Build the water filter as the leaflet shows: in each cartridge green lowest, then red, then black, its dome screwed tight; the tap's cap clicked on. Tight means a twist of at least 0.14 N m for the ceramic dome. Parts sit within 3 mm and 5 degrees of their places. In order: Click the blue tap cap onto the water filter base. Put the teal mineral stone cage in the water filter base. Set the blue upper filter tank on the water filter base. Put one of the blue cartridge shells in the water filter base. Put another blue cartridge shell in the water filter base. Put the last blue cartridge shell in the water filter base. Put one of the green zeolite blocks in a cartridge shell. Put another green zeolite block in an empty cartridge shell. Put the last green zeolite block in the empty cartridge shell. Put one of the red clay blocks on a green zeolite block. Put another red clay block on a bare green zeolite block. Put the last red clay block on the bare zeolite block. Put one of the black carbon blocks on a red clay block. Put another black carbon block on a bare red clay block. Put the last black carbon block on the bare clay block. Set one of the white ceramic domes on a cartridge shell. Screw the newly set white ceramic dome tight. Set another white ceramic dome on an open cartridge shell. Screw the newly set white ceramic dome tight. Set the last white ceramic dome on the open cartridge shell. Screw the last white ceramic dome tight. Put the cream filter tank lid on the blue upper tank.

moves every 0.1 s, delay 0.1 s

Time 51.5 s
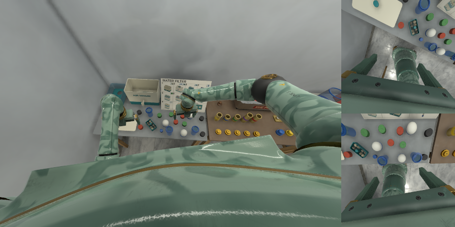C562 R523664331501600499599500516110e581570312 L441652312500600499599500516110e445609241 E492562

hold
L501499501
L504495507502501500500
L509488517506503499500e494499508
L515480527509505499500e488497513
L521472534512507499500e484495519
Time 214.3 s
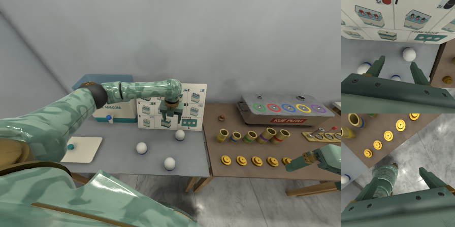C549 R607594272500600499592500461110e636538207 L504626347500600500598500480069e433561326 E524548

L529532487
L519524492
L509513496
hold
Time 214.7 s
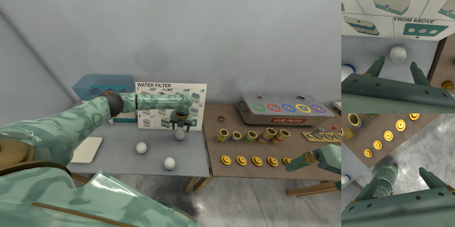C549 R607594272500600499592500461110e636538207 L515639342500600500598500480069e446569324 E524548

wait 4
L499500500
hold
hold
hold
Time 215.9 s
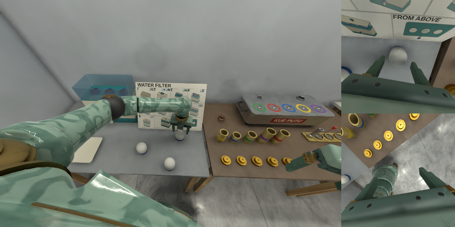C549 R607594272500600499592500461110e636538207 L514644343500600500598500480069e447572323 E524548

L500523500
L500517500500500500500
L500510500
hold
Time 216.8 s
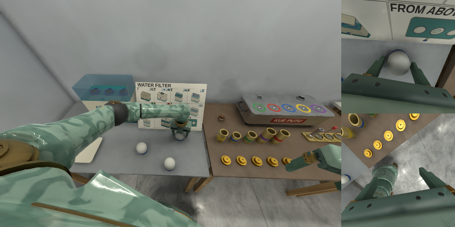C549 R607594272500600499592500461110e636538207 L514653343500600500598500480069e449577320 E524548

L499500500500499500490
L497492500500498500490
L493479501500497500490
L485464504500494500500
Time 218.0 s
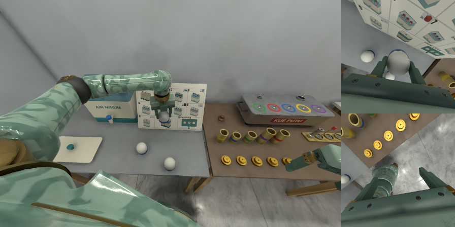C549 R607594272500600499592500461110e636538207 L489612348500600501597499523056e420553324 E524548

L461445508499477501500
L461444508500477501500
L461444509500477500500
L460444510499477500500
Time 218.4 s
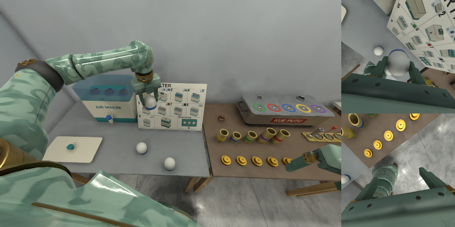C549 R607594272500600499592500461110e637538207 L473590351500600501585500553056e408539320 E524548

L460446512499476500500
L458451518500476501500
L456456525500477501500
L455466534500477500500
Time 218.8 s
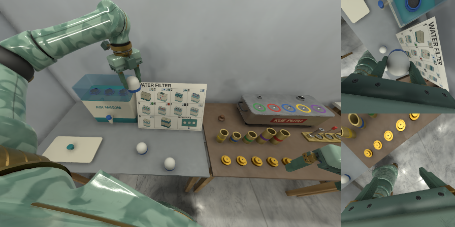C549 R607594272500600499592500461110e637538207 L457568357500600500563500578056e400529314 E524548

L455479543500477500500e503487499
L458496548500478500500
L462512550501479501500
L468531545501480501500
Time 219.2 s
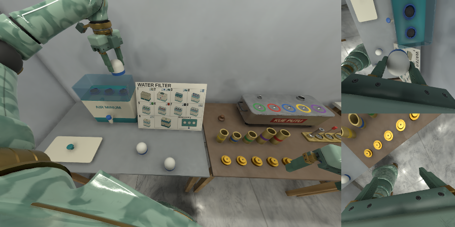C549 R607593272500600499592500461110e637538207 L438559372501600499535500594056e400524314 E524548

L476547535501481501500
L484556523501482500500
L491559512501483500500
L496553505501487500500
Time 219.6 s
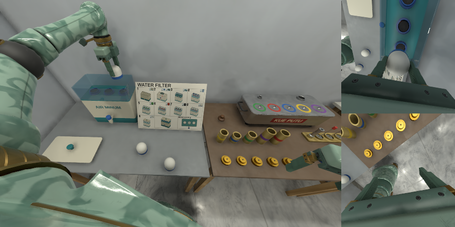C549 R607593272500600499592500461110e637538206 L428576387500600499508501600056e406530319 E524548

L499541502501491500500
L500526500501495500500
L500512499
hold
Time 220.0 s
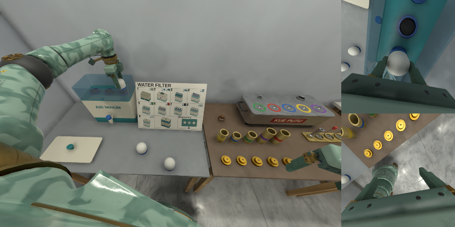C549 R607593272500600499592500461110e637538206 L427594388500600500494500600056e405537319 E524548

hold
hold
L500503501
L501507501
L501509501
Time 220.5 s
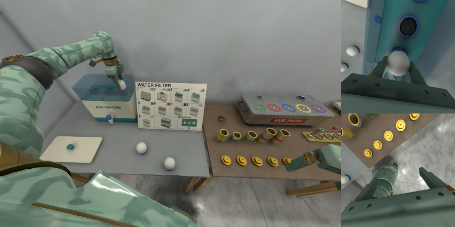C549 R607593272500600499592500461110e637538207 L427595388500600500494500600056e405538319 E524548

L501509500501501501500
L500508499501508501500
L500507499500517500500
L499507500500532500500
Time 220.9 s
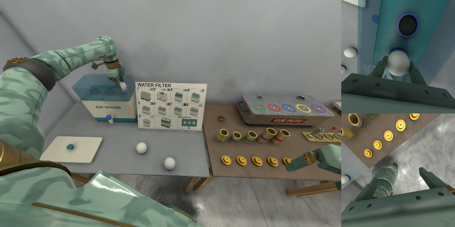C549 R607594272500600499592500461110e636538207 L427599389499600501498499600056e406539319 E524548

L500507500500546500500
L500507500500554500500
L499507500501555500500
L499507500501555500500
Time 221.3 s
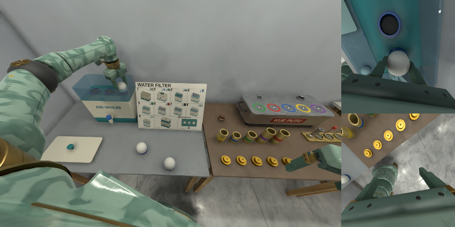C549 R607594272500600499592500461110e636538207 L427599389500600501553500585056e406541320 E524548

L499507500501555500500
L500507500500555500500e500503499
L500507500500555500500
L500507500500555500500
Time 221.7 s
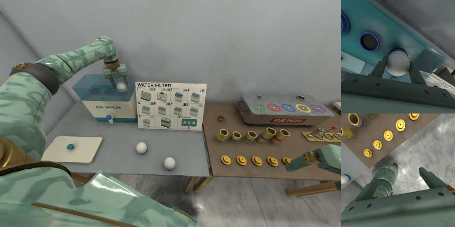C549 R607594272500600499592500461110e636538207 L427599389500600501597500523056e406542320 E524548

L500507500500555500500
L500507500501555500500
L500507500501555500500
L500507500500555500500
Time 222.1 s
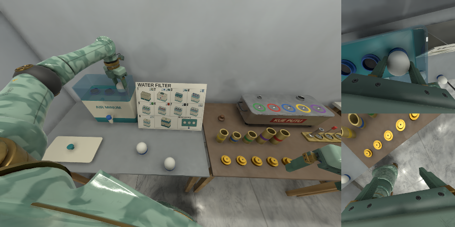C549 R607594272500600499592500461110e636538207 L427599389501600500585499448056e406544320 E524548

L500507499500555501500
L500507499501555501500
L500507499501555501500
L500506499500555501500e501503500
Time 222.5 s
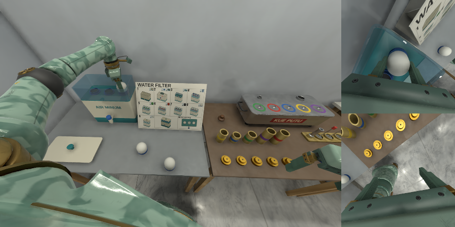C549 R607594272500600499592500461110e636538207 L427599389501600500524499403056e407546319 E524548

L500506499500555501500
L500506499501555501500
L500506499501555501500
L500507499501556500500
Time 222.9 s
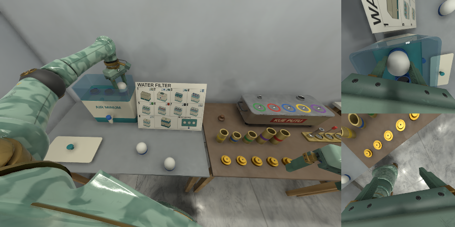C549 R607594272500600499592500461110e636538207 L427599389500600499449499414056e407547320 E524548

L500507499500555500500
L500507499501555500500
L500506499501555500500
L499506499501555500500
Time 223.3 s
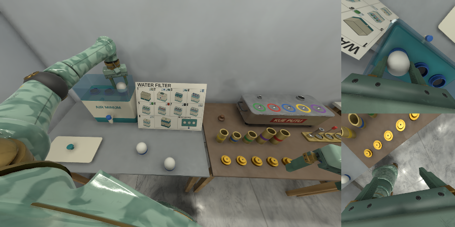C549 R607594272500600499592500461110e636538207 L427599389499600499403499475056e408549320 E524548

L499506499500555500500e499504498
L499506499500555501500e499503498
L499506499500551501500
L499506499500533500500
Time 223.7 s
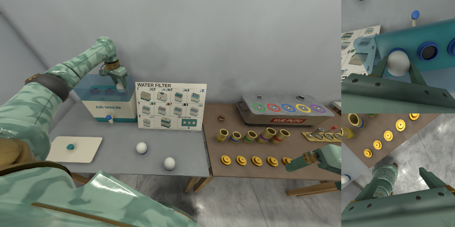C549 R607594272500600499592500461110e636538207 L427600389499600500414499551055e408550319 E524548

L499506499500514500500
hold
hold
L499503499500500501510
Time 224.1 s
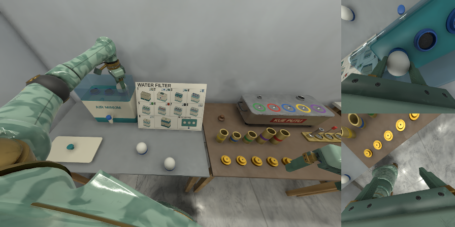C549 R607594272500600499592500461110e636538207 L427600389500600500432500574055e408551319 E524548

L499501499
L499498500
L500497500500497500500
L500498499500479499500
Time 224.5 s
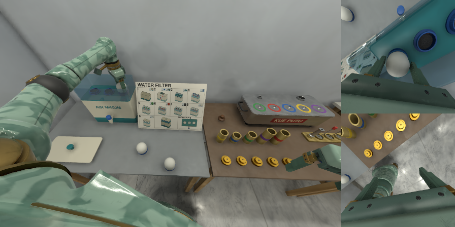C549 R607594272500600499592500461110e637538206 L427600388499600500432499574065e408551319 E524548

L500500500500459499500
L500500500500449500500
L500499500500447500500
L500499499500446500500
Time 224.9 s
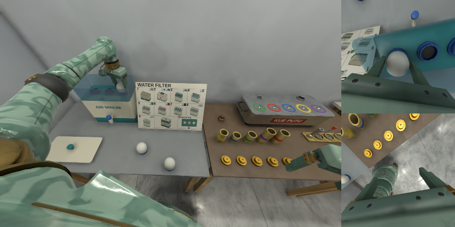C549 R607594272500600499592500461110e637538207 L427600388499600500406499534065e408550319 E524548

L500500499499446500500
L500500499499447499500
L500500500500447499500
L499499500500447500500
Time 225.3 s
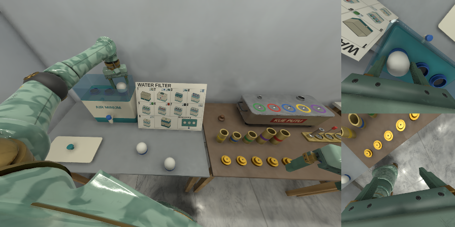C549 R607594272500600499592500461110e637538207 L427600388500600499409499459065e408549319 E524548

L500499499499447500500e499493501
L500499499499446500500
L500500500499446500500
L500500500500447499500
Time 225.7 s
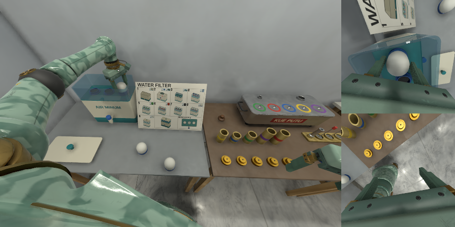C549 R607593272500600499592500461110e636538207 L427599388500600499464499407065e407546319 E524548

L500500499500447499500
L500499499500447500500
L500499500499447500500
L500500500499446499500
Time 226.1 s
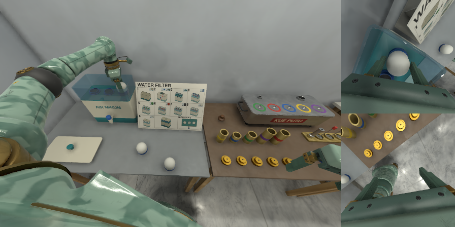C549 R607593272500600499592500461110e637538207 L427599388500600500538500408065e406545319 E524548

L500500500500446499500
L500499500500446500500
L500499499499447500500e499492499
L501500499499447499500
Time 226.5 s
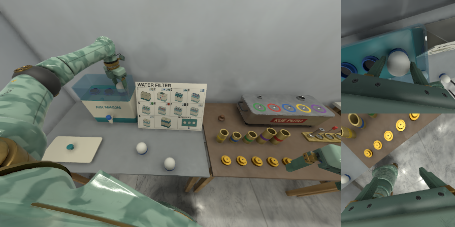C549 R607593272500600499592500461110e637538207 L427599389501600500592500460065e406544319 E524548

L500499500500447499500
L500500500500447500500
L499500500499450500500
L500500499500468499500
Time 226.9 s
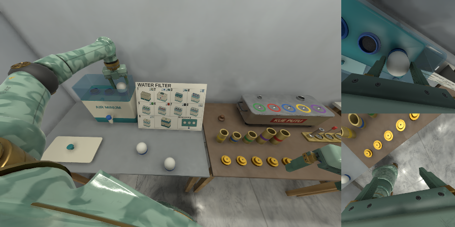C549 R607594272500600499592500461110e637538207 L427600389500600501593500536065e406542319 E524548

L500499499500487499500
L500499499500498500500
L500499500
L500499500500501500460
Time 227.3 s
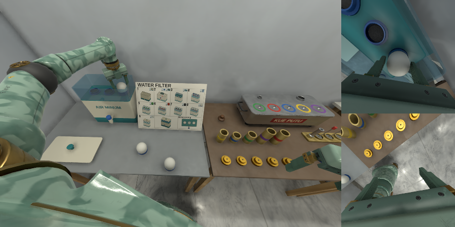C549 R607594272500600499592500461110e637538207 L427600388500600501579499561065e406541319 E524548

L500499500500500500460
L500500500500500500460
L500500499500500500490
L500500499500502500490
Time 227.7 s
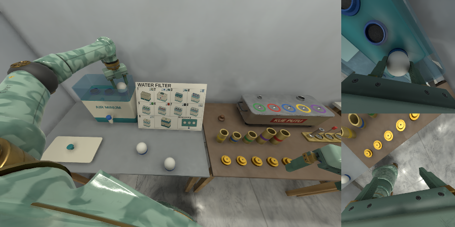C549 R607594272500600499592500461110e637538207 L427600389500600501579499561056e406541319 E524548

L500504500500508500490
L500507500500517500500
L500508500500533500500
L500508500500548500500
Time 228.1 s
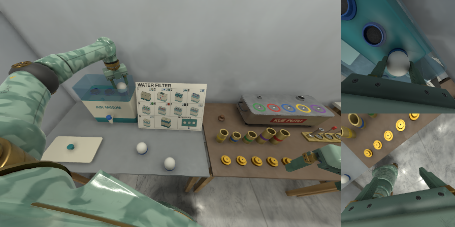C549 R607594273500600499592500461110e636538207 L427600389500600501586499551056e406542320 E524548

L500508500501555500500
L500508500501556500500
L500508500501556500500
L500508499500557501500e500504499
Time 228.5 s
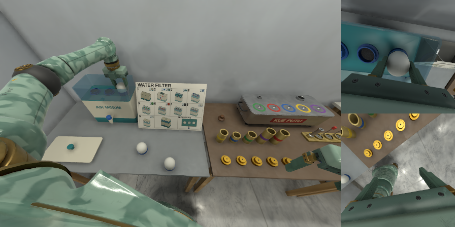C549 R607594272500600499592500461110e636538207 L427600389501600501598499481056e406544320 E524548

L500508499500557501500e501503500
L500508500500557501500
L500508500500557501500
L499508500501557501500
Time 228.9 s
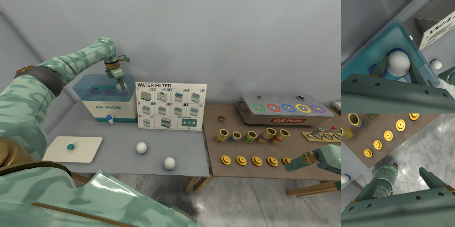C549 R607594273500600499592500461110e636538207 L427600389501600500554499416056e407545320 E524548

L499508500501557501500
L499507500501557501500
L500507500501557501500
L500507500501557501500
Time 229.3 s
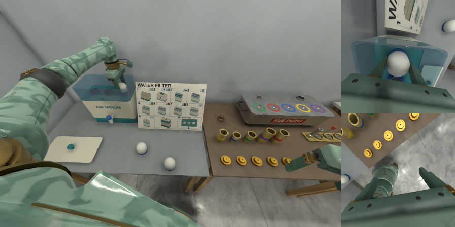C549 R607594272500600499592500461110e636538207 L427600389501600499476499403056e407547320 E524548

L499507500501557500500
L499507500501557500500e498504498
L499507500501557500500
L499507500501557500500
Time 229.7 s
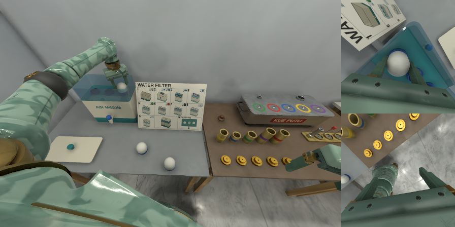C549 R607594273500600499592500461110e636538207 L427600389500600499413499450056e408549320 E524548

L499507500501557500500
L499507500501557500500
L499507500501557500500
L499507500500553500500
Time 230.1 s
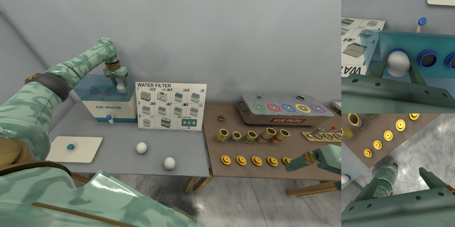C549 R607594273500600499592500461110e636538207 L427600389499600500404499528056e408550320 E524548

L499507500500534501500
L499507500500514501500
hold
hold
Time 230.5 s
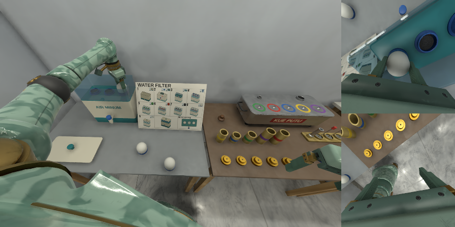C549 R607594273500600499592500461110e636538207 L427600389500600500430500571056e408552320 E524548

L499504500500501500510
L499501500
L499500500
L500498499501496501500
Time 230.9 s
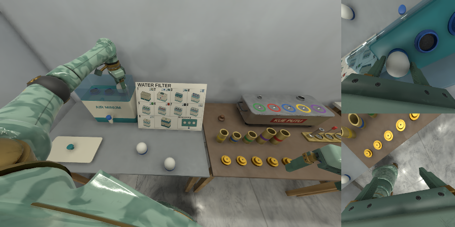C549 R607594272500600499592500461110e637538206 L427601388500600500431500572066e408552319 E524548

L500498499500478501500
L500499500500459500500
L500500500500449499500e498493501
L500500499500448499500
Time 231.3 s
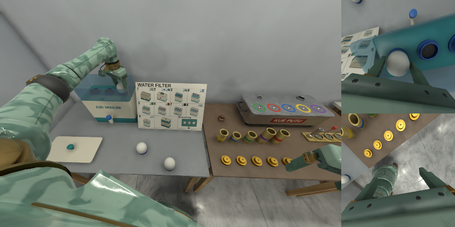C549 R607594272500600499592500461110e636538207 L427600389499600500408499540066e408551319 E524548

L499499499499447500500
L500499499499447500500
L500500500499447500500
L500500500500447500500
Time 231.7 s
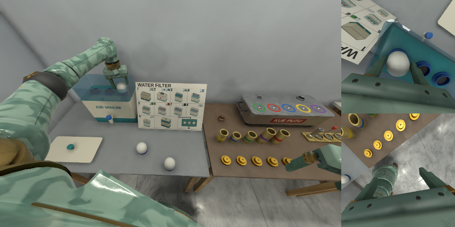C549 R607594272500600499592500461110e637538207 L427600388499600499403499475066e408549319 E524548

L500500500500446500500
L500499499500447499500
L500500499500447499500
L500500499499447500500
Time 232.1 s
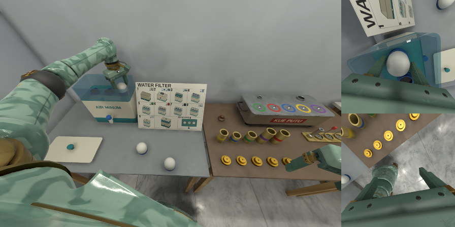C549 R607594272500600499592500461110e636538207 L427600388500600499457500410066e407548319 E524548

L500500500499447500500
L500499500500447499500e498493501
L500499500500447499500
L500499499499447499500
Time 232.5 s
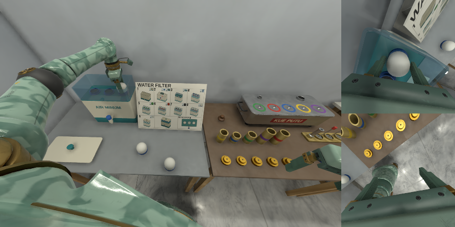C549 R607594272500600499592500461110e636538207 L427601389501600500531500405066e407546319 E524548

L500500499499447500500
L500500500499447500500
L500499500500447500500
L499500500500447500500
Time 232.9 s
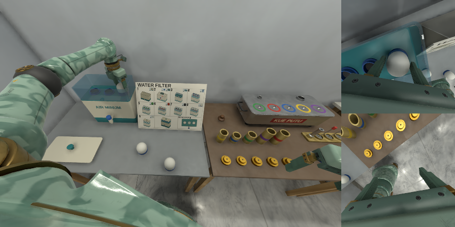C549 R607594272500600499592500461110e636538207 L427601389501600500588499453066e406544319 E524548

L499500499500447499500
L500499500499447499500
L501499500499447499500
L501500499500450500500e498493499
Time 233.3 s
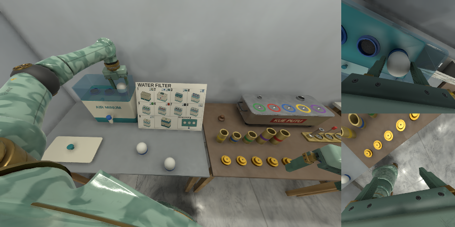C549 R607594272500600499592500461110e637538207 L427600389501600500596499527066e406543319 E524548

L500500499500468500500
hold
L500499500
L500499500500500500500
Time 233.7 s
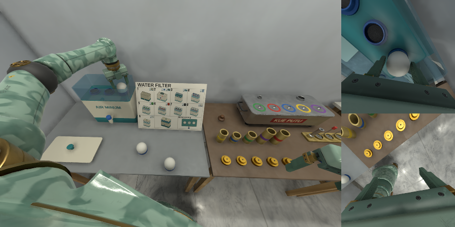C549 R607594272500600499592500461110e637538207 L427600389500600501579499561066e406541319 E524548

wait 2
L500500499500500500460
L500500499500500500460
L500500500500500500460
L500500500500500500490
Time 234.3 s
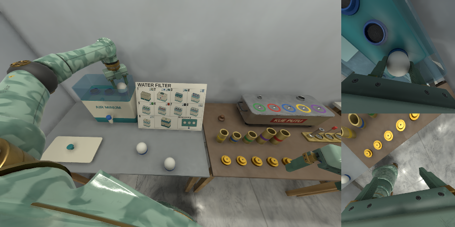C549 R607594272500600499592500461110e637538207 L427600389500600501579499561056e406541319 E524548

L500500500500502500490
L500504499500508500490
L500507499500517500500
L500508499500533500500
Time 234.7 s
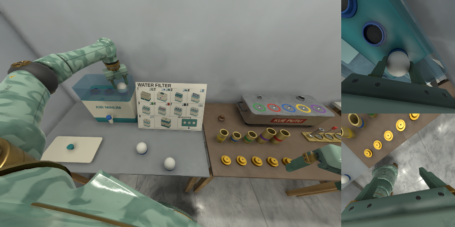C549 R607594272500600499592500461110e636538207 L427600389500600501584499555056e406541319 E524548

L500508499500548500500
L500508499500555500500
L500508499501557500500
L500508499501557500500
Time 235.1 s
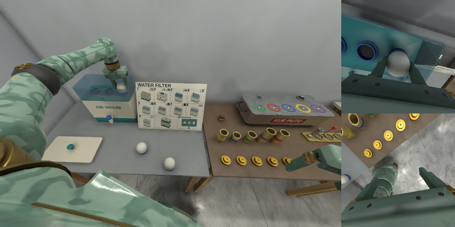C549 R607594272500600499592500461110e636538207 L427601389501600500600499491056e406543320 E524548

L500508499500557500500
L500508499500557501500
L500508499500557501500e501504500
L500508499500557501500e501503500
